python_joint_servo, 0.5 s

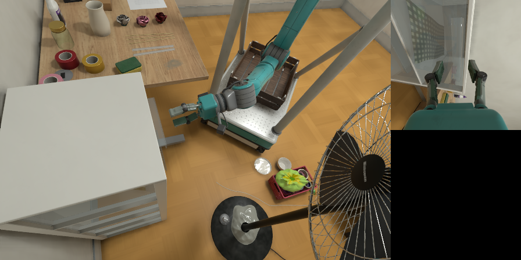R joints 6 8 101 -53 -48 -40, 951 -212 858, 70 -68 -22, 17 -13 98, 55. Camera 1266 -48 1392, -50 -14 -86, -46 88 12
arm.servo_j([0.110, 0.136, 1.755, -0.928, -0.842, -0.700])
arm.gripper.move(0.055)

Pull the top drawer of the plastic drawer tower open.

arm.servo_j([0.167, 0.213, 1.606, -0.994, -0.740, -0.598])
